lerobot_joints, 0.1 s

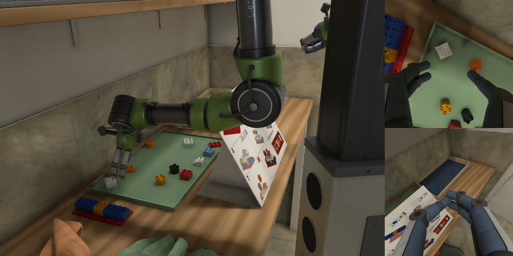R joints -2 -16 138 55 -80 68, 479 -88 371, 79 26 -56, 27 -96 -6, 0, tips 0 -4 145, 12 4 146, -12 5 146. L joints 64 -13 99 45 -63 88, 309 524 70, 15 25 -96, 98 -16 11, 69, tips 0 45 144, 12 -42 145, -12 -41 143. Torso joints 832. Base. Camera -579 347 544, 93 -4 -38, -6 -100 -4
{"right_j1.pos": -1.8, "right_j2.pos": -16.1, "right_j3.pos": 138.0, "right_j4.pos": 54.7, "right_j5.pos": -79.8, "right_j6.pos": 67.5, "right_grip.pos": 0, "right_thumb_x.pos": 0.0, "right_thumb_y.pos": -4.0, "right_thumb_z.pos": 144.6, "right_index_x.pos": 11.5, "right_index_y.pos": 4.4, "right_index_z.pos": 146.2, "right_middle_x.pos": -11.5, "right_middle_y.pos": 5.1, "right_middle_z.pos": 146.0, "left_j1.pos": 64.1, "left_j2.pos": -13.3, "left_j3.pos": 98.8, "left_j4.pos": 45.1, "left_j5.pos": -63.1, "left_j6.pos": 88.4, "left_grip.pos": 55, "left_thumb_x.pos": 0.0, "left_thumb_y.pos": 44.5, "left_thumb_z.pos": 143.9, "left_index_x.pos": 11.5, "left_index_y.pos": -42.5, "left_index_z.pos": 144.6, "left_middle_x.pos": -11.5, "left_middle_y.pos": -40.9, "left_middle_z.pos": 143.2, "t1.pos": 831.9, "forward.pos": 0.0, "left.pos": 0.0, "turn_left.pos": 0.0}

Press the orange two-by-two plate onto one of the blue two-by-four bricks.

{"right_j1.pos": -1.8, "right_j2.pos": -16.1, "right_j3.pos": 138.0, "right_j4.pos": 54.8, "right_j5.pos": -79.8, "right_j6.pos": 67.5, "right_grip.pos": 0, "right_thumb_x.pos": 0.0, "right_thumb_y.pos": -2.8, "right_thumb_z.pos": 144.2, "right_index_x.pos": 11.5, "right_index_y.pos": 4.0, "right_index_z.pos": 146.1, "right_middle_x.pos": -11.5, "right_middle_y.pos": 3.7, "right_middle_z.pos": 145.8, "left_j1.pos": 53.5, "left_j2.pos": -4.7, "left_j3.pos": 90.7, "left_j4.pos": 39.4, "left_j5.pos": -57.5, "left_j6.pos": 110.2, "left_grip.pos": 38, "left_thumb_x.pos": 0.0, "left_thumb_y.pos": 31.5, "left_thumb_z.pos": 129.9, "left_index_x.pos": 11.5, "left_index_y.pos": -30.5, "left_index_z.pos": 130.6, "left_middle_x.pos": -11.5, "left_middle_y.pos": -29.9, "left_middle_z.pos": 131.2, "t1.pos": 831.8, "forward.pos": -0.1, "left.pos": 0.0, "turn_left.pos": 0.0}
